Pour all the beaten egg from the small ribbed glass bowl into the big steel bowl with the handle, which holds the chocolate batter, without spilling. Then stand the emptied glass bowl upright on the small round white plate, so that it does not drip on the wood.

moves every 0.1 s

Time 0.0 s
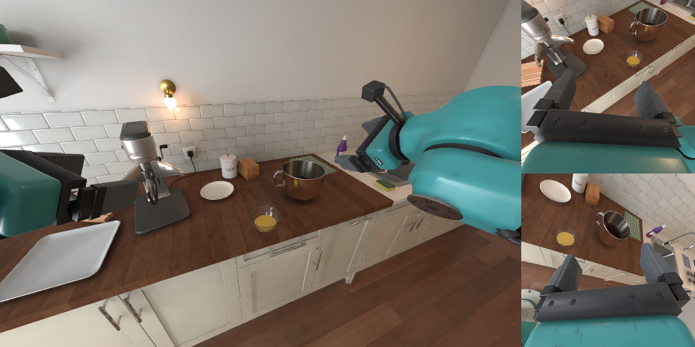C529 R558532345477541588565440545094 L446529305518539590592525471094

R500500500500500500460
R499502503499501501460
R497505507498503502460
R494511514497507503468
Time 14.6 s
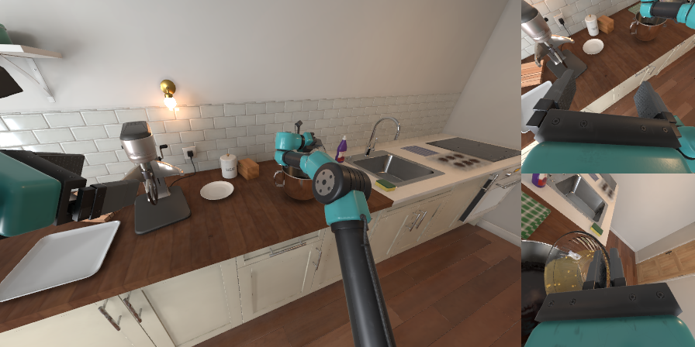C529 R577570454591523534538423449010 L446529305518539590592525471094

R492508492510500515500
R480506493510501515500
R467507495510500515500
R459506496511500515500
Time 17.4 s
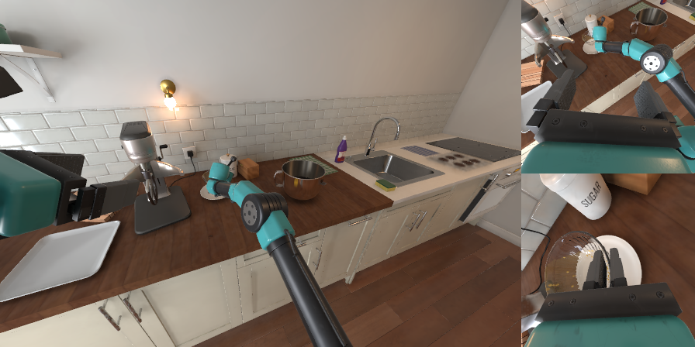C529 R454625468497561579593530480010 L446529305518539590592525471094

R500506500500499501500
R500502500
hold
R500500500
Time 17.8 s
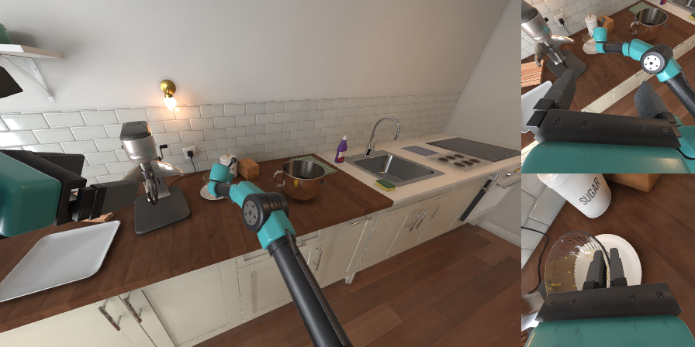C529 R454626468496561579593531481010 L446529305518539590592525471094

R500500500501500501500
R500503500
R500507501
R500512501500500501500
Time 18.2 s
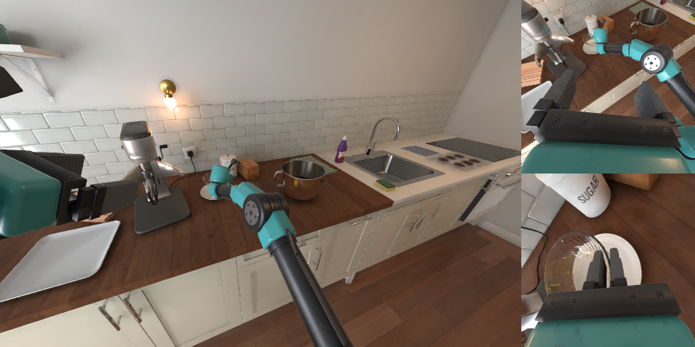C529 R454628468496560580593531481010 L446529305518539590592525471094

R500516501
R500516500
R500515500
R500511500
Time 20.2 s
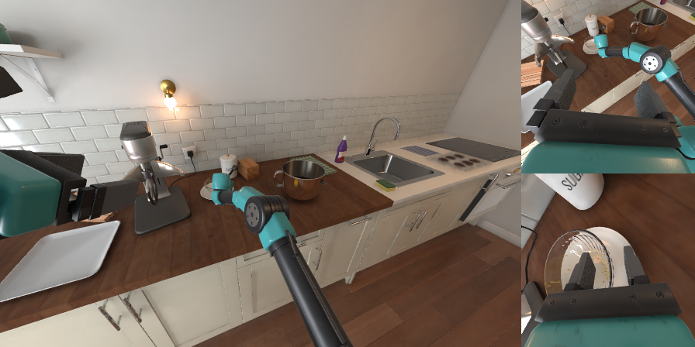C529 R454637468496560580593531481047 L446529305518539590592525471094

R502488493
R503482488
R505475483500500500519
R506469478
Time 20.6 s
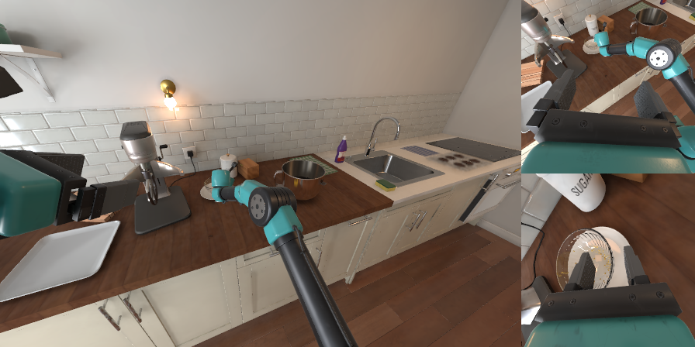C529 R456628462496560580593531481052 L446529305518539590592525471094

R506465473500500500537
R507463470
R506466471499500500528
R505469474
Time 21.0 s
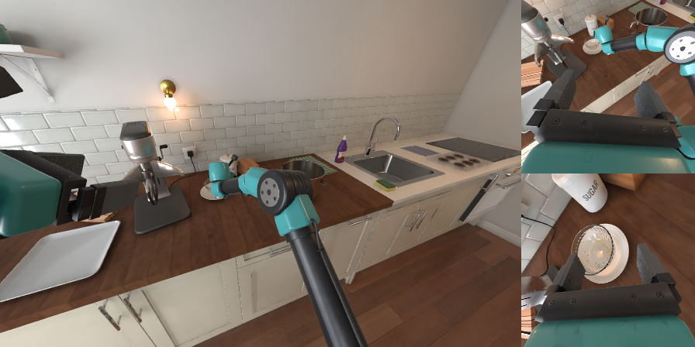C529 R458613450496560580593531481088 L446529305518539590592525471094

R504478481
R502485487
R501492492
hold
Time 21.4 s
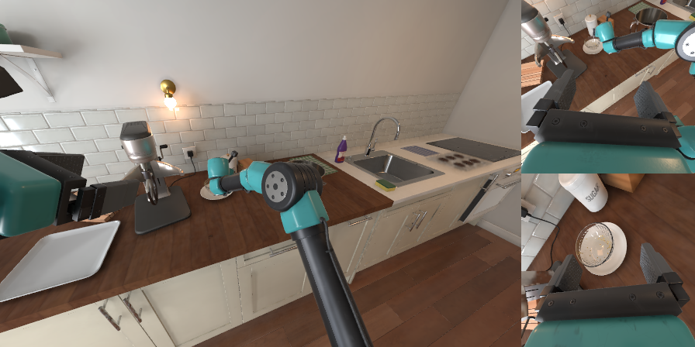C529 R459607444496560580593531481094 L446529305518539590592525471094

hold
hold
hold
hold
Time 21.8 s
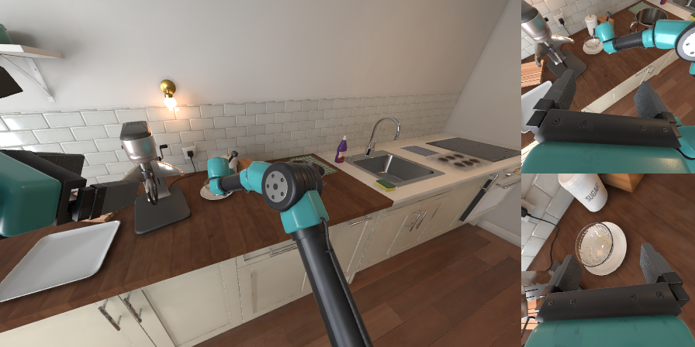C529 R459607444496561579593531481094 L446529305518539590592525471094

hold
hold
hold
hold
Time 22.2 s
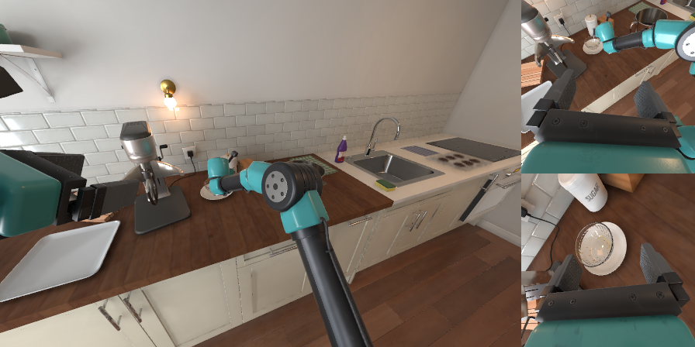C529 R459607444496561579593531481094 L446529305518539590592525471094

hold
hold
hold
hold
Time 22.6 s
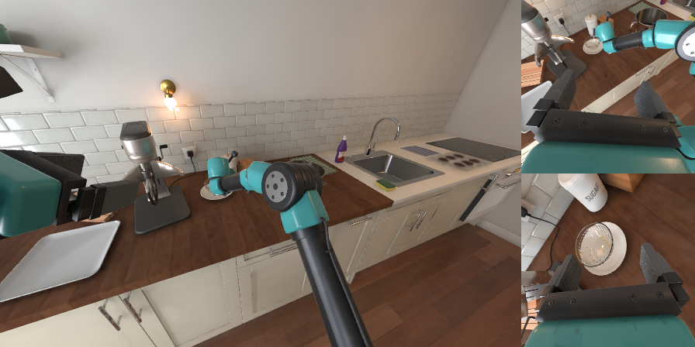C529 R459607444496561579593531481094 L446529305518539590592525471094

hold
hold
hold
hold
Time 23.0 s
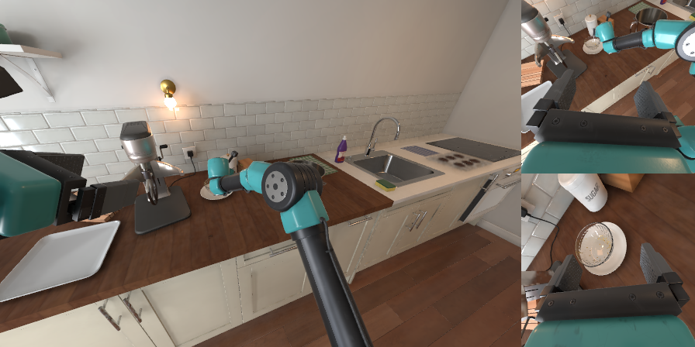C529 R459607444496561579593531481094 L446529305518539590592525471094

done
